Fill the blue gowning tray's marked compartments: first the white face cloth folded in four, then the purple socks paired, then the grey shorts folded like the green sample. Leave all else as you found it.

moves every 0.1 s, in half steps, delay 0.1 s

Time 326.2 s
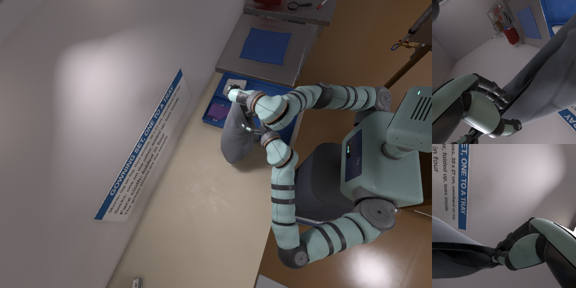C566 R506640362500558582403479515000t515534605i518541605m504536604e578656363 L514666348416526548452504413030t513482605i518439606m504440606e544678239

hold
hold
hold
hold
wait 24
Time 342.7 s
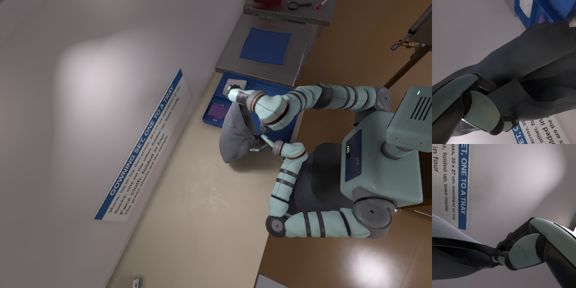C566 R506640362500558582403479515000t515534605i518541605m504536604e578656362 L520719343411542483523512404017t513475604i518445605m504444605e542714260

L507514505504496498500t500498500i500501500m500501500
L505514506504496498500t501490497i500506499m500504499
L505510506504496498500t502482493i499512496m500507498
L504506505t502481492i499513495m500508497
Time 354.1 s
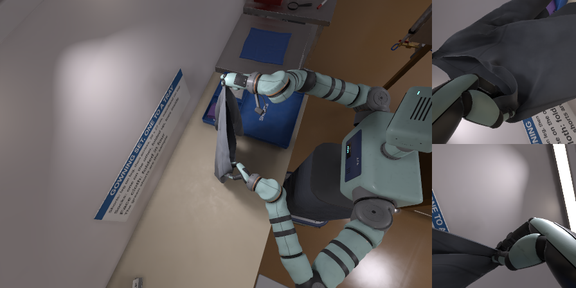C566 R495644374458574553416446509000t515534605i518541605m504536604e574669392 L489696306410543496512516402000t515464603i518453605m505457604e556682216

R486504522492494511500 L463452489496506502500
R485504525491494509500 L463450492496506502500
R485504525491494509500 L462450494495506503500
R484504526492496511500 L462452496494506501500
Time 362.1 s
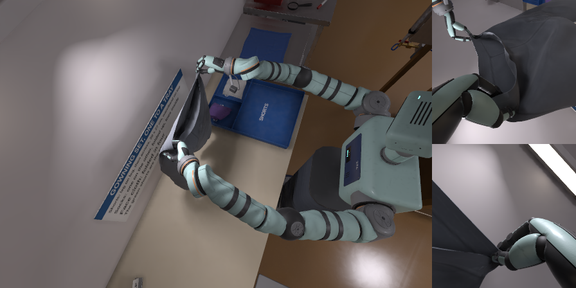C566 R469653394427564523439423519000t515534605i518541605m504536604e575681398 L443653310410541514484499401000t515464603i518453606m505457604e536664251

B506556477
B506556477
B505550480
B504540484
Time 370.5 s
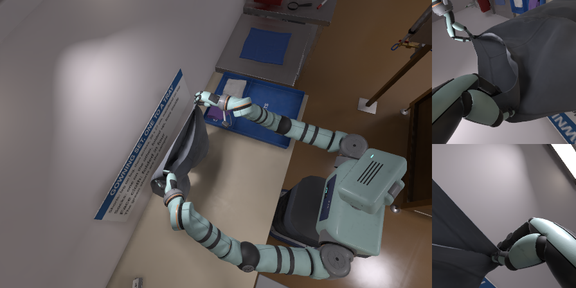C566 R464677378429564530440424524000t516534605i518541605m504536604e560719368 L431677297412541523475500403000t515463603i518452606m503458604e510701233

R473496513503500505500 L472498511494498505500
R464498517502500508500 L466502517488496508500
R460496519503500510500 L467506518486494511500
R471498514503498512500 L476510514484496512500
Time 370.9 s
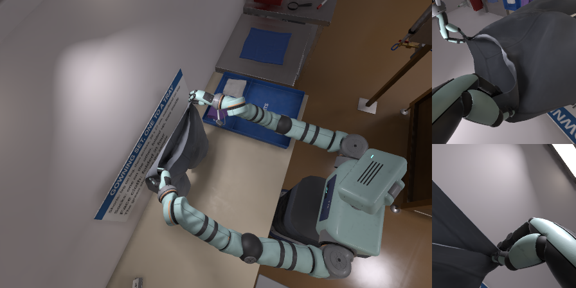C566 R456676382426560531444420523000t516534605i518541605m504536604e559714367 L423678300409538518478491403000t515463603i518452606m503458604e514692244

R490498507503498510500 L491512504483498511500e532446551
R511508499502500504500 L513516496482504504500e497506504
R531518490499500498500 L531522487480508501500
R541530480497500495500 L542532477481512498500
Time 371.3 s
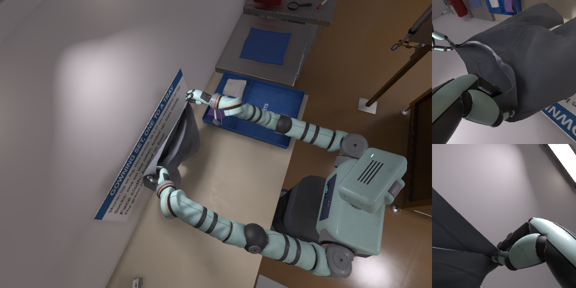C566 R457679382425558531446419522000t516534605i518541605m504535604e560719368 L423682301408536515475476406000t515463603i518452606m503458604e514693245

R547534477497500495500 L548536475480514496500
R548536479497500495500 L547536477480514496500m501511493
R548534484497500495500 L547534482482514495500
R545532487 L544532485483514497500
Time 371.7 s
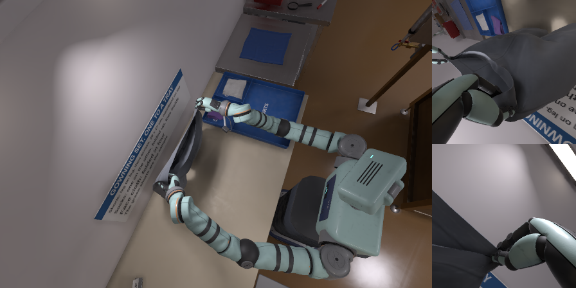C566 R466687377427561530443421523000t516534605i518541605m504536604e562732370 L432691296411541519465464413000t516463603i518452606m504458604e510704234

R542532486498500496500 L540532485483514497500
R540534485 L538532486485512496500i497530482
R537534484498500496500 L537532484485512496500
R537534484500500496500 L537534484483512497500
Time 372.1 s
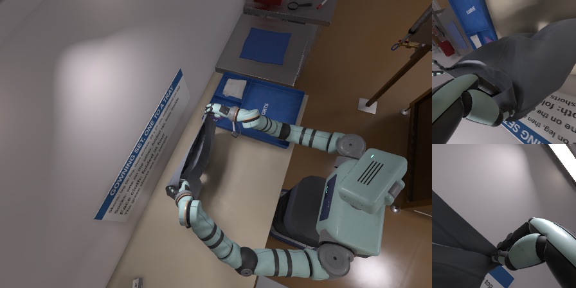C566 R475695374428563529442422524000t516534605i518541605m504536604e566742370 L440699293413544522457455422000t516463603i518452606m504458604e509710227

R540534485500500496500 L537534484483512497500
R540534487498500496500e519538502 L540534485485514496500
R538534486498500496500e521536501 L539532483485514496500
R538534486498500496500e519538498 L537532484483512497500
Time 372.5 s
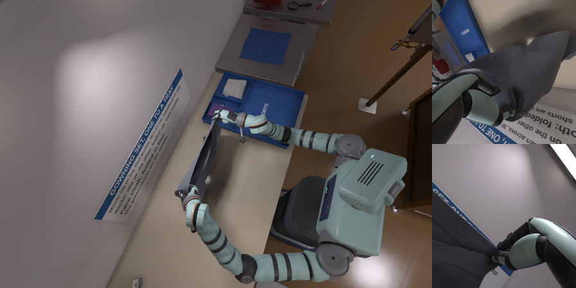C566 R483704371430565529440424524000t516534605i518541605m504536604e570751370 L448707290416548525449447432000t516462603i518452606m504459604e509714221

R540534485498500496500 L535534485483512497500
R538534486498500496500 L536536487485512496500
R538532486498500496500 L538532486486512498500
R538534486498500496500 L540534485488510497500
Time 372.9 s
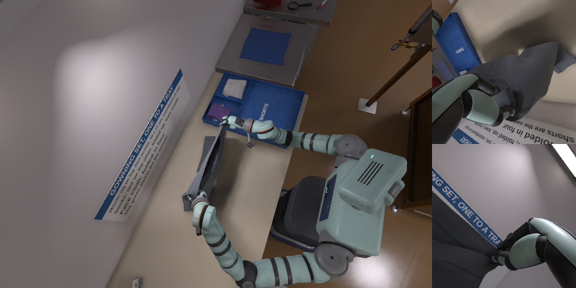C566 R491712368431567528438425525000t516534605i518541605m504536604e574760368 L455715287419552526443440444000t516462603i518452606m504459603e509718215

R538534486 L537532484489510496500
R538532486498500496500 L537532484489510496500i497531482
R538532486 L537534484489510496500
R538534486498500496500 L538534486489510496500
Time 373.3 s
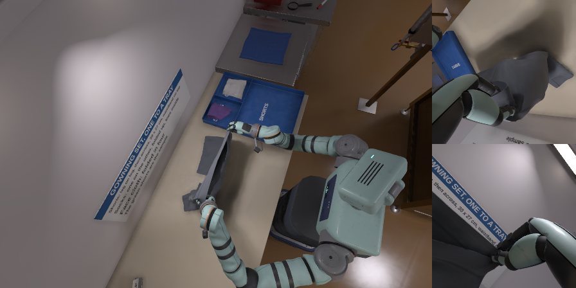C566 R499720365432568527437427525000t516534605i518541605m504535604e580768365 L463723284422556528439437453000t516462603i518452606m504460603e511721209

R538534486 L538534486489508496500
R538534486498500496500i495471480e533530495 L537534484489508496500
R538534486e534528497 L537534484489510496500
R538534486500502496500 L538534486489510496500
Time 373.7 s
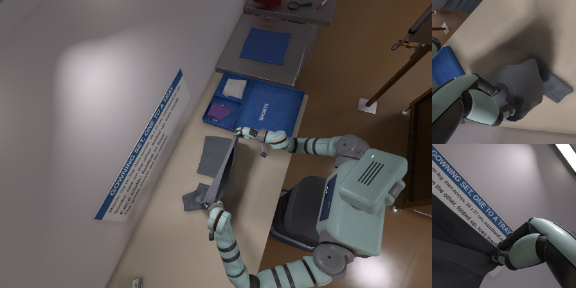C566 R507728361433569527436428526000t516534604i518541605m504535604e587775364 L471731280425559528435435462000t516462603i518451606m504460603e512724204

R536534487 L538534486489510496500
R534530488498500496500 L533530486489508496500
R531528490 L530526488492508497500
R525522492 L524520490494506496500
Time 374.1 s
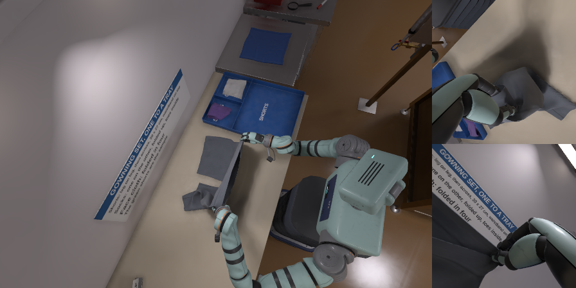C566 R514736358435571527434430527000t516534604i518541605m504535604e595782361 L478739277428563529431434471000t517462603i518451606m504461603e514726199

R520514495499500498500 L519514493495504498500
R512506497 L512506497
hold
hold
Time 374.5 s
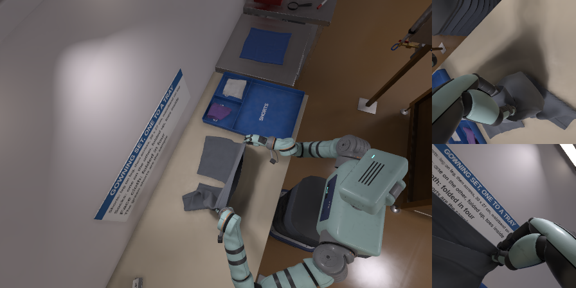C566 R516738357436572526433430527000t516534604i518541605m504535604e597783360 L480741276429564529430433474000t517462603i518451606m504461603e515726198

hold
hold
hold
L502496499
hold
hold
R503498501
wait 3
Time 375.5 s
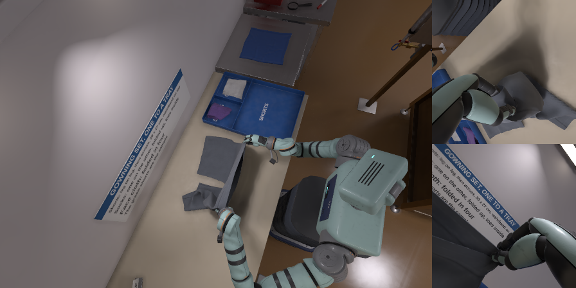C566 R516738357436572526433430527000t516534604i518541605m504535604e597783360 L480741276429564529430434474000t517462603i518451606m504461603e515726198

hold
B498500500
B489500500
B474500500
L513490496 B462500500
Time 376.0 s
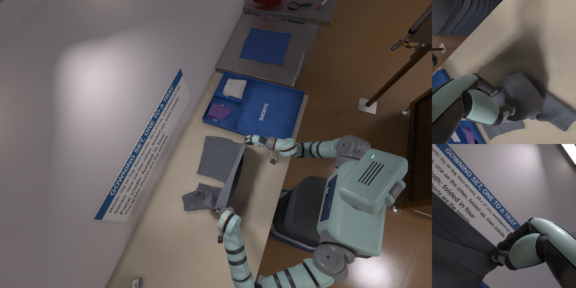C566 R519739356436572526433431527000t516534604i518541605m504535604e602783358 L483742275429565528429434474000t517462603i518451606m504461603e520726196

B456500500
B459500500
B471500500
B487500500
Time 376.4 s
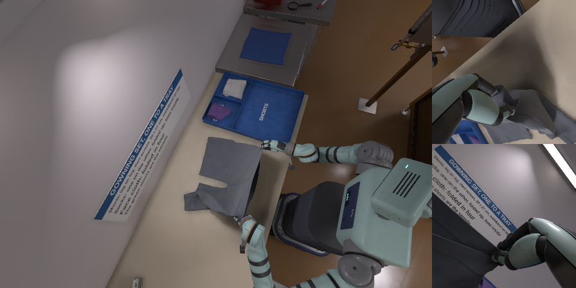C566 R540737348435571527434430527000t516534604i518541605m504535604e618783352 L504740267428563529431433474000t517462603i518451606m504461603e535726190

hold
hold
hold
hold
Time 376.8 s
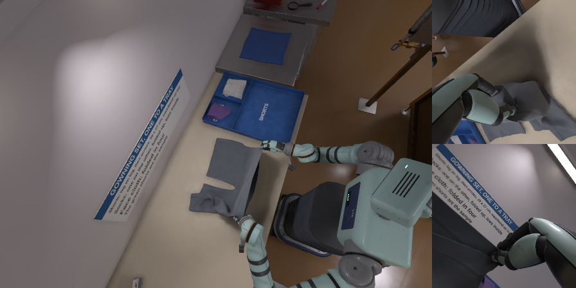C566 R535739350436572526433431527000t516534604i518541605m504535604e618783352 L500742268429565528430434474000t517462603i518451606m504461603e536726190

hold
hold
hold
hold
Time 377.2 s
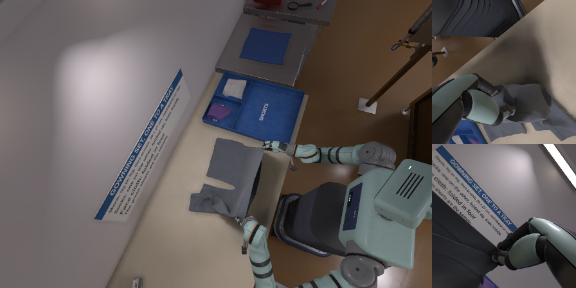C566 R538738349436572526433430527000t516534604i518541605m504535604e618783351 L502741267429564529430433474000t517462603i518451606m504461603e536726190

hold
R506494499
hold
hold
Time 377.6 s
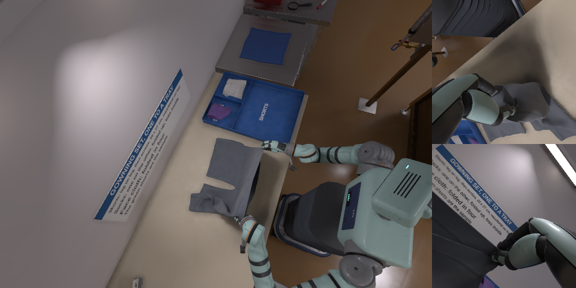C566 R537738349436572526433430527000t516534604i518541605m504535604e618783351 L501741268429564529430434474000t517462603i518451606m504461603e536726189

R506504499 L506504499
R510514497499500498500 L510514497499500498500
R517522494 L515520495
R523528493499500498500 L521524492501498497500
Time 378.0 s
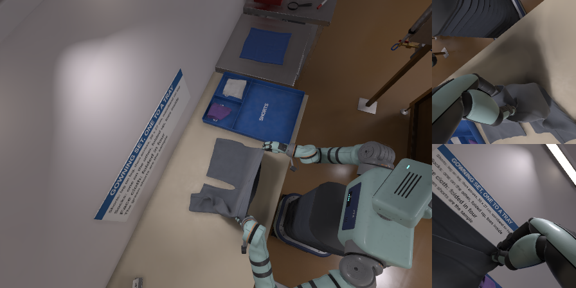C566 R539742348436572526433431527000t516534604i518541605m504535604e622785351 L503745267429565528430434474000t517462603i518451606m504461602e537728188

R525530492499500498500 L524528490500498496500
R527534491498500496500 L524532490498500496500
R527536491 L524536490498500496500
R525538492499500498500 L525536492500500496500
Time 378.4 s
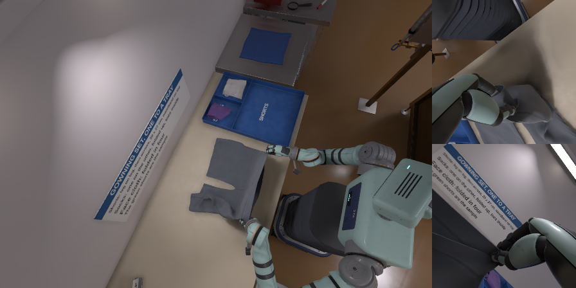C566 R545750346438574526432432528000t516534604i518541605m504535604e631789350 L508752265431567527428436473000t517462603i518451606m504461602e539732185

R525538492498500496500e548510508 L525534492500500496500
R527536491e548508508 L524532490500500496500
R527536491498500496500e548510503 L524534490498500496500
R527538491e547510501 L524536490498498496500
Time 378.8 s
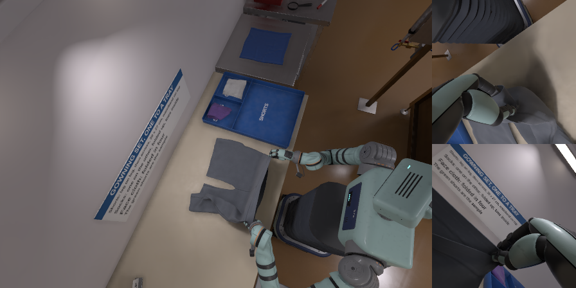C566 R550759344439575525430434528000t516535604i518542605m504535604e642791350 L513761263433569527426438474000t517462603i518451606m504461602e542736181

R525538492498498496500e547508501 L524534490500498496500
R525538492498498496500e547506500 L524534490499500494500
R525538492498500496500e547504500 L524534490499500494500
R527538491498500496500e544502499 L524534490500498496500
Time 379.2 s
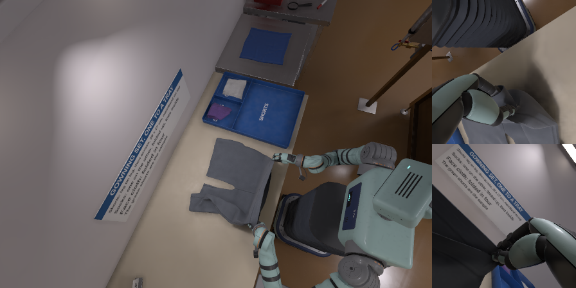C566 R555768342441577524429436529000t517535604i518542606m504535604e653793350 L518769261435571526424441473000t517462603i518451606m504461602e545741178

R525536492498500496500e542500500 L522532491500498496500
R525538492497500495500e542498500 L522534491500498496500
R525538492e542496500 L522534490500498496500
R525538492498500496500e539496499 L523534489500498496500
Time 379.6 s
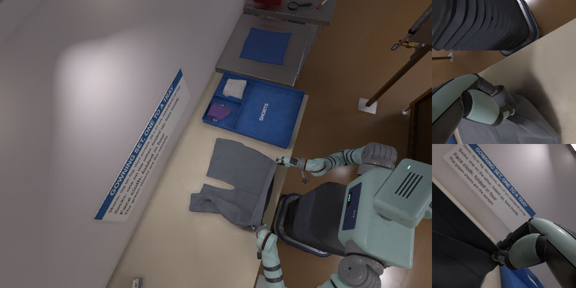C566 R561777340443579523427439530000t517535604i518542606m504535604e662792350 L523778258437573525423443471000t517462603i518451606m504461602e549746175

R525538492497500495500e538496500 L524534490500498496500
R525538492497500495500 L524534490500498496500
R525538492498500496500 L524532490499498494500
R527538491500500496500 L524532490e521524492
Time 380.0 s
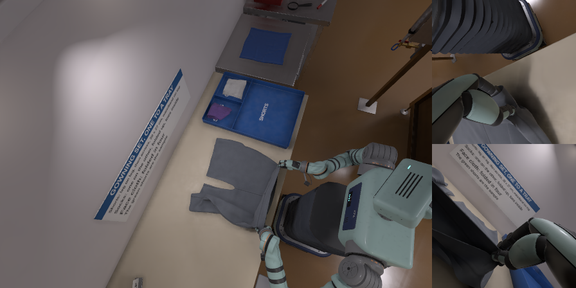C566 R566786338446581522425442531000t517535604i518542606m504535604e671791349 L528786256440576524421447470000t517462603i518451606m504461602e553750173

R525534492 L524530490499500498500e522526491
R523530493 L522526491
R519522493 L519520493
R513516496 L514514493
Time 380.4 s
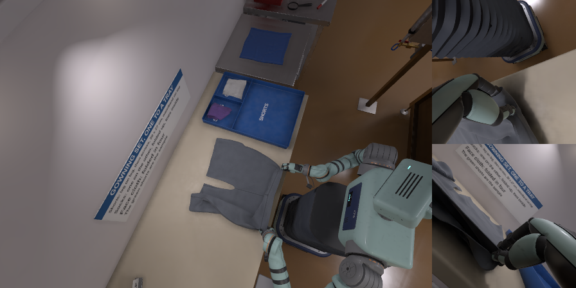C566 R571793336447582522424442530000t517535604i518542606m504535604e678790348 L532792254440576524421447470000t517462603i518451606m504461602e558755171

R508508498 L509506496
hold
hold
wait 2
R503494501
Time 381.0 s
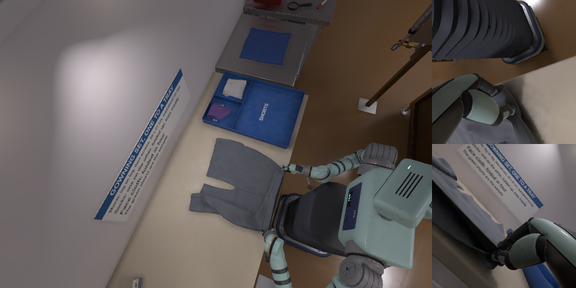C566 R571794335447582522424443531000t517535604i518542606m504535604e679790348 L533793254440577524420447470000t517462603i518451606m504461602e559755170

hold
R502498499
hold
R503500501t503538474i495472482m501490492 Lt503466476i497531482
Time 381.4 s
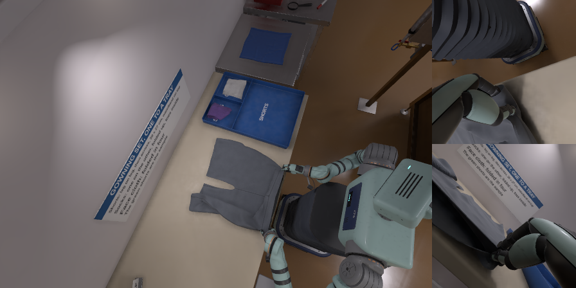C566 R571794335447582522424443530000t517535604i518542606m504535604e679790347 L533793254440577524420447470000t517462603i518451606m504461602e559755170

Rt501529483i497479488m501497496 Lt500476485i498523488m500502498
Rt497506496i499499498m500512501 Lt497498497i499506496m500490501
Rt496488500i500511499m499518502 Lt496515502i500493499m500484503
Rt496485501i499515500m500519502 Lt496518502i500491499m500483503
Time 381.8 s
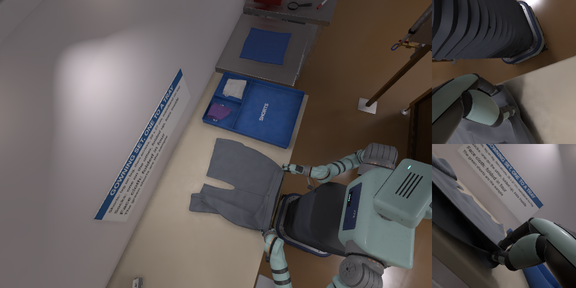C566 R571794335447582522424443531000t515534603i518546605m503545604e679790347 L533793254440577524420447470000t515464602i518450605m504452604e559755170

Rt497483501i499515499m501516501 Lt497519502i500490500m500487502
Rt499492500i500507500m501508500 Lt499508500i500495500m500495500
Rt500498500i500501500m501502500 Lt500502500i500499500m500499500
Rt500501500 Lm500502500
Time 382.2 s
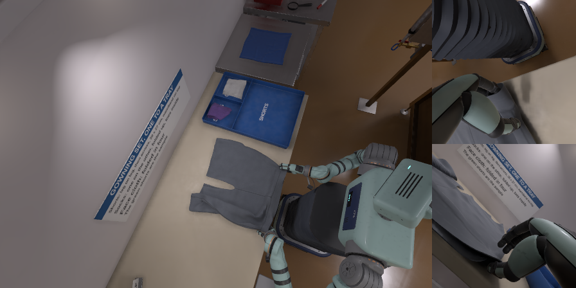C566 R571794335447582522424443530025t513520604i518558605m504558605e679789347 L533793254440577524420447470025t513480604i518442605m504442605e559755170

hold
Rt500501500 Lt500499500m500501500
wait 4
R497496499
R497496499498500501500
R500498500
hold
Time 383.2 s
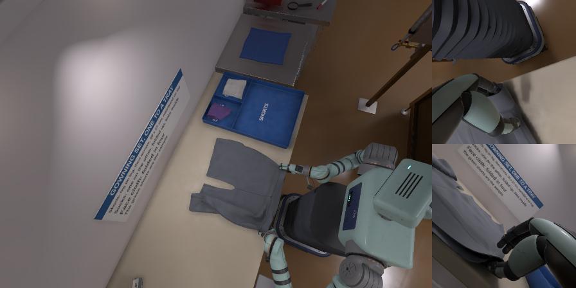C566 R571794335447582521424443531025t513521604i518558605m504558605e679790347 L533793254440577524420447470024t513479604i518442605m504442605e559755170

hold
R507498510500496496500 L508492498
R512498521498490492500t500499500m500501500 L515488495t500501500m500499500
R516496528497486490500 L520486495
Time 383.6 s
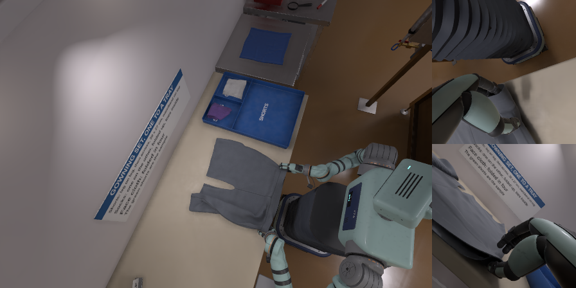C566 R572794337449584519421445528025t513521604i518558605m504558605e680788351 L535792253440577524420447470024t513479604i518442605m504442605e559754170

R516494532496484487500i500501500 L523482493i500499500m500499500
R512492534496480482500 L522480491502498499500
R509490531497480479500t500499500m500501500 L522480491503496496500t500501500i500499500m500499500
R504486527497480479500i500501500e474450584 L522480491503496496500
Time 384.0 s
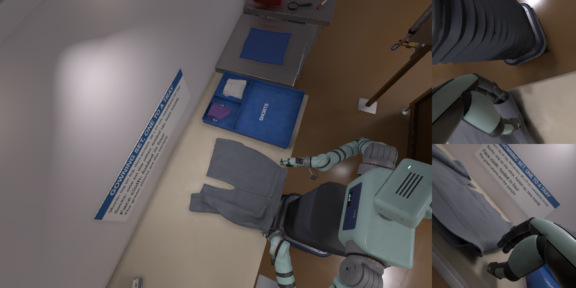C566 R575794344458590510412457518027t513520604i518559605m504559605e679780367 L539789252441577524420448469026t513480604i518441605m504441605e560751166

R500484527498480477500t500499500i500501500m500501500 L521478492503496496500t500501500i500499500m500499500
R495484527498480477500m500501500 L517478494503496496500
R492482524498480477500t500499500i500501500m500501500 L515478495502496495500t500501500i500499500m500499500
R489478519498480477500 L512478497502496495500
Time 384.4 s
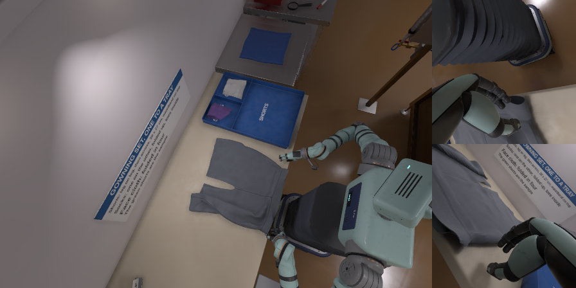C566 R574791350473596503404473504029t513519604i518560605m504560605e672767385 L543785250442578523420451465028t512481604i518440605m504440605e560748164

R488478512498480479500t500498500i500502500m500502500 L507476497503494496500t500503500i500497500m500497500
R486476507499476485500 L503472496503490492500
R486472503501472488500t500497500i500503500m500503500 L497470499505488487500t500503500
R483470502502472490500 L494466501505486487500t500504500i500497500m500497500e493484499
